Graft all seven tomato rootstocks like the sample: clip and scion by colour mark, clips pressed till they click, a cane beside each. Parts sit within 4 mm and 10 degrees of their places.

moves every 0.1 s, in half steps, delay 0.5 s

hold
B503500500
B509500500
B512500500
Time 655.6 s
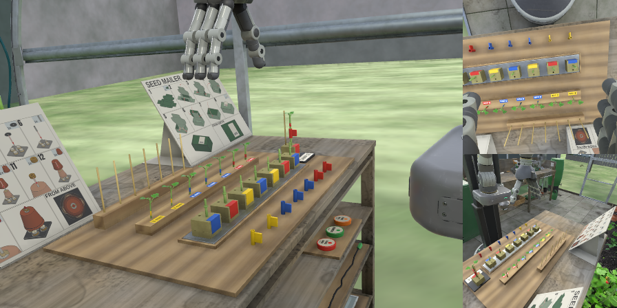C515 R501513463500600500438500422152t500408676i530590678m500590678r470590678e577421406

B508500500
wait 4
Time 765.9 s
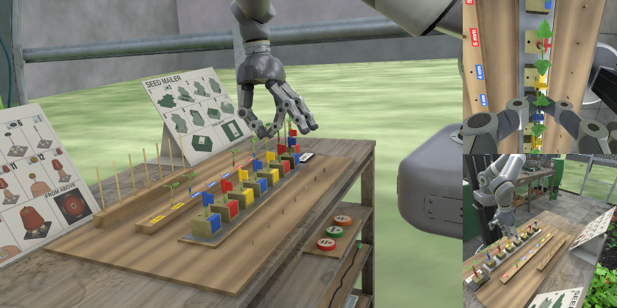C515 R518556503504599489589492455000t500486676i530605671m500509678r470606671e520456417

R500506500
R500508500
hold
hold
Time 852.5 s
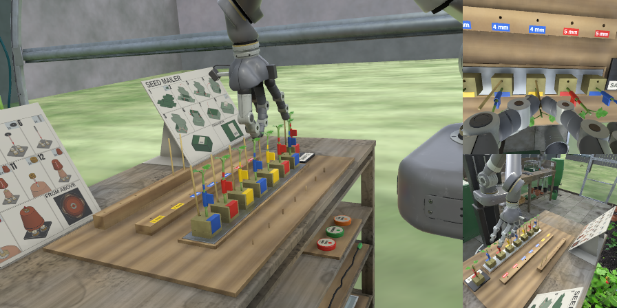C515 R513555504507599510547488587002t500487676i530605671m500512679r470606670e534441413

Rt500496500m500504500
Rt500494500i500505497m500506500r500505497
Ri500512492m500505499r500512493
Ri500515490m500503499r500514490
Ri500513490m500501499r500511491
Ri500508493
Rr500509492
Ri500503498
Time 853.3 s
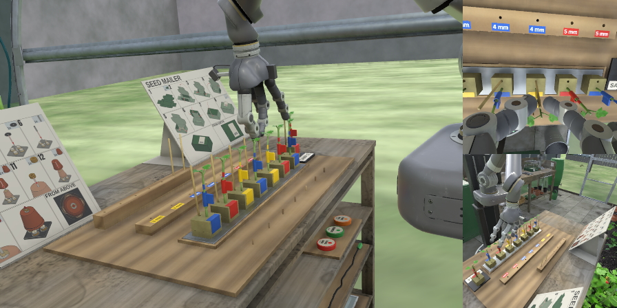C515 R513555504507599510547488587012t500482676i530610668m500517679r470611667e534441413

Rt500500499
hold
R502494501r500503497e497500493
R502482501
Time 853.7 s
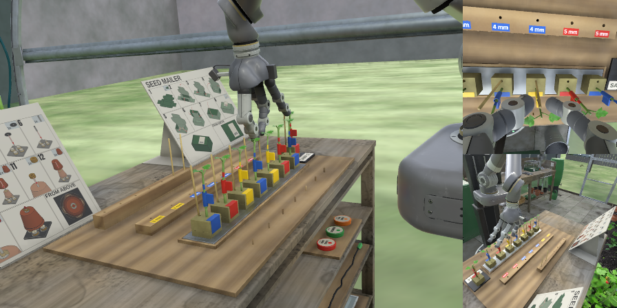C515 R513555504507599510547488587015t500480676i530623658m500518678r470618663e534441413

R499470497
R500460500
R479462506
R440474515
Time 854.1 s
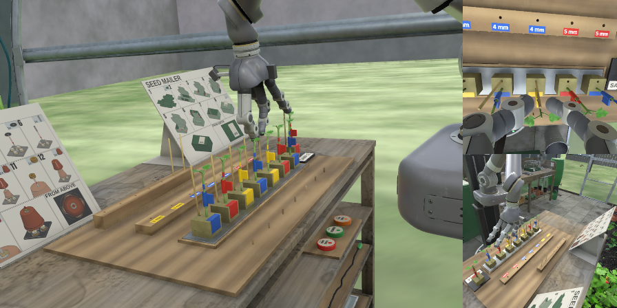C515 R513555504507599510547488587014t500480676i530625657m500518678r470623658e533441413

R411490523498500499500
R401502526497500501500
R401506526
R401508526496500502500
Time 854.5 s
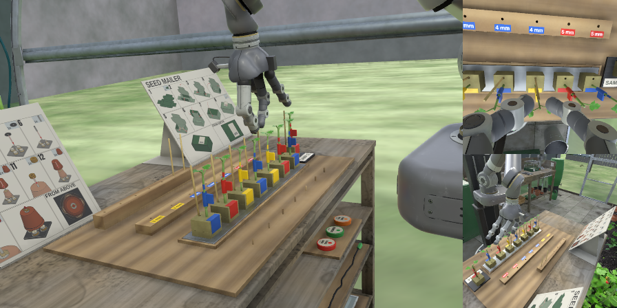C515 R511547504506599510548488587014t500480676i530624657m500518678r470622659e535439411

R400510525
R400512528
R407510525498500503500
R416512521
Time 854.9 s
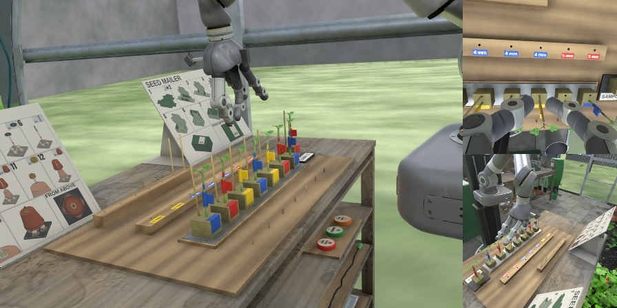C515 R491546510507599509548489587014t500480676i530624657m500518678r470622659e526450418

R429514520499498502500
R446516517499498502500
R465516510
R484508506
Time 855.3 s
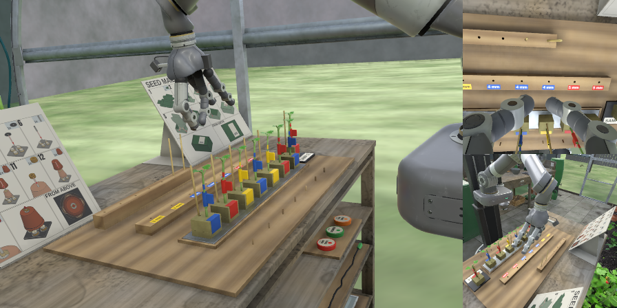C515 R469548515507600506548491587015t500480676i530624657m500518678r470622659e518466429

R494500501
hold
hold
R502512501
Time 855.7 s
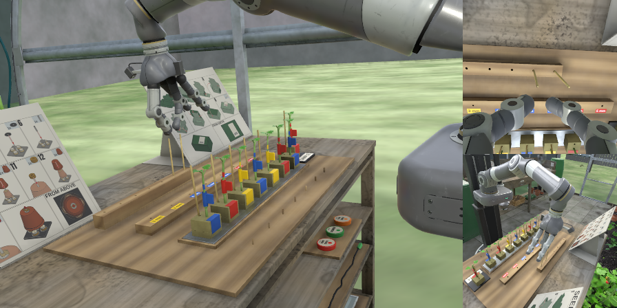C515 R457552519507600505547492588015t500480676i530624657m500518678r470622659e516482440

R503526502
R503530502498500499500
R502526501
R500518500
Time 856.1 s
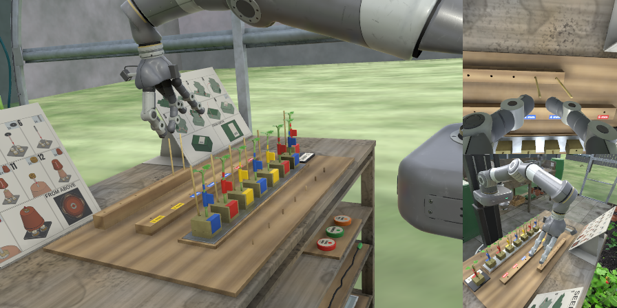C515 R456552519506600505547492588015t500480676i530624657m500518678r470622659e516482440

R500512500
R500506500
hold
hold
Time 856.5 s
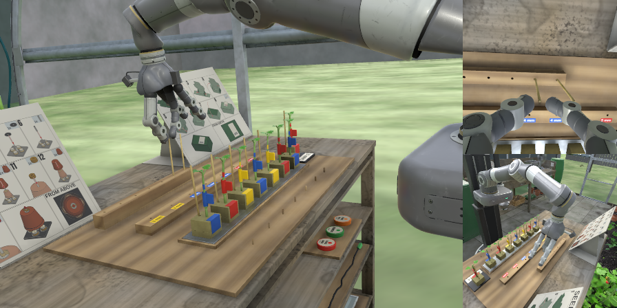C515 R456557519507600504547493588015t500480676i530624657m500518678r470622659e515484441

hold
Rt500504500m500496500r500503498
hold
Rt500504500m500496500
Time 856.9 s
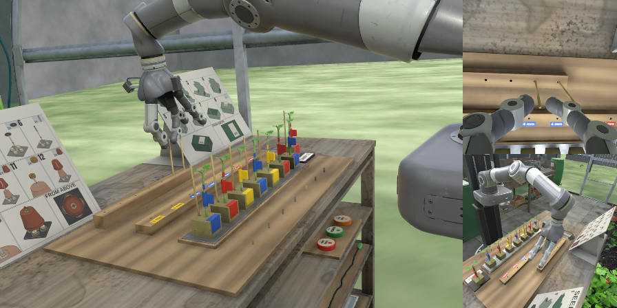C515 R456560519506600505547493588015t500480676i530624657m500518678r470622659e515484440

Rt500504500m500496500
Rt500504500m500496500
Rt500504500m500496500
Rt500504500m500495500
Rt500501500m500498499
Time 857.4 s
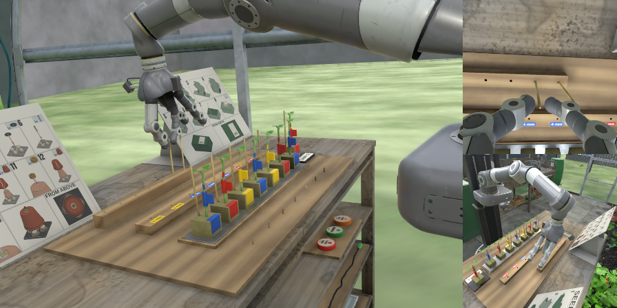C515 R456560519506600505547493588009t500483676i530624657m500515678r470624658e515484440

Rt500503498i500496503m500494497r500495504
Ri500493506r500493506
Rt500504499i500493506m500493498r500492506
Rt500504499i500492506m500494498r500492506
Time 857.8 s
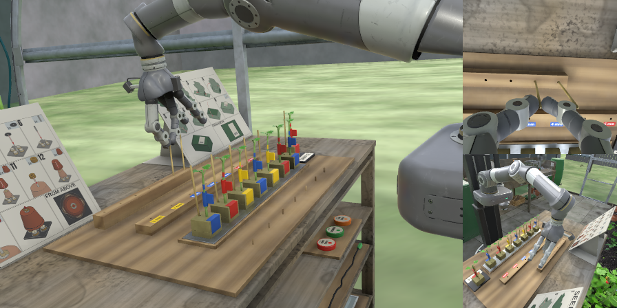C515 R456560519506600505547493588001t500487676i530624657m500511678r470624657e515484440

Ri500493505r500492506
Ri500494504r500494505
R500498500i500494504r500493505
R500496500i500494504r500494504
R500490500
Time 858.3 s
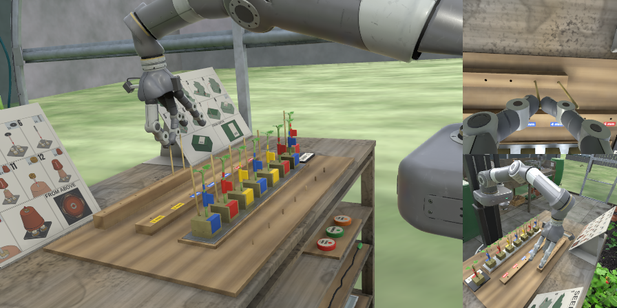C515 R456560519506600505547493588000t500487676i530615665m500510678r470615664e515484440

R500484500
R500482500i500498501r500498501
R502480501
R502484501
